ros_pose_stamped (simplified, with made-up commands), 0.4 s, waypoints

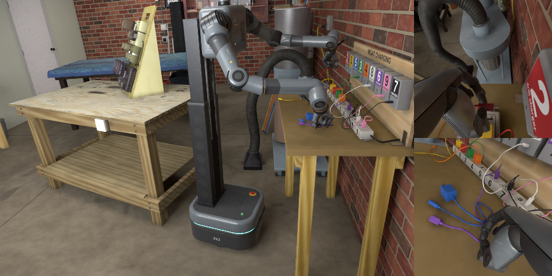R 554 -149 883, -30 16 -94, 60 80 -6, 0, tips 18 45 108, 25 57 109, 6 45 64, -14 43 56. L 586 556 1027, 40 -6 -92, 65 -69 33, 0, tips 16 -34 107, 25 -54 109, 6 -45 63, -14 -43 56. Base. Camera 656 -1567 1438, -40 83 -39, 91 41 -8
right_pose: {position: {x: 0.5536, y: -0.1488, z: 0.8834}, orientation: {x: -0.316, y: -0.933, z: -0.026, w: 0.170}}
right_gripper: {position: 0.0000}
right_thumb: {thumb_x: 0.0181, thumb_y: 0.0450, thumb_z: 0.1076}
right_index: {index_x: 0.0248, index_y: 0.0567, index_z: 0.1091}
right_middle: {middle_x: 0.0056, middle_y: 0.0449, middle_z: 0.0637}
right_ring: {ring_x: -0.0135, ring_y: 0.0426, ring_z: 0.0563}
left_pose: {position: {x: 0.5855, y: 0.5556, z: 1.0267}, orientation: {x: 0.902, y: 0.381, z: 0.175, w: 0.107}}
left_gripper: {position: 0.0000}
left_thumb: {thumb_x: 0.0158, thumb_y: -0.0338, thumb_z: 0.1075}
left_index: {index_x: 0.0245, index_y: -0.0538, index_z: 0.1088}
left_middle: {middle_x: 0.0056, middle_y: -0.0451, middle_z: 0.0632}
left_ring: {ring_x: -0.0135, ring_y: -0.0425, ring_z: 0.0564}
base: {forward: 0.0000, left: 0.0000, turn_left: 0.000}

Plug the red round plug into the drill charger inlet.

right_pose: {position: {x: 0.5533, y: -0.1488, z: 0.8837}, orientation: {x: -0.316, y: -0.933, z: -0.026, w: 0.170}}
right_gripper: {position: 0.0004}
right_thumb: {thumb_x: 0.0206, thumb_y: 0.0605, thumb_z: 0.0970}
right_index: {index_x: 0.0239, index_y: 0.0415, index_z: 0.0992}
right_middle: {middle_x: 0.0056, middle_y: 0.0449, middle_z: 0.0636}
right_ring: {ring_x: -0.0133, ring_y: 0.0419, ring_z: 0.0570}
left_pose: {position: {x: 0.5876, y: 0.5560, z: 1.0273}, orientation: {x: 0.902, y: 0.380, z: 0.177, w: 0.106}}
left_thumb: {thumb_x: 0.0188, thumb_y: -0.0388, thumb_z: 0.1055}
left_index: {index_x: 0.0246, index_y: -0.0488, index_z: 0.1058}
left_middle: {middle_x: 0.0056, middle_y: -0.0451, middle_z: 0.0631}
left_ring: {ring_x: -0.0134, ring_y: -0.0426, ring_z: 0.0563}
base: {forward: 0.0001, left: 0.0000, turn_left: 0.000}
